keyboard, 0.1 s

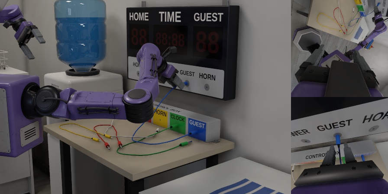R 135 296 1593, 60 64 47, 62 0 -79, 30. L -483 155 1715, 57 71 -41, 60 -70 -38, 94. Camera 1305, 0 21 98, 100 0 0

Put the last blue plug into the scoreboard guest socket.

-
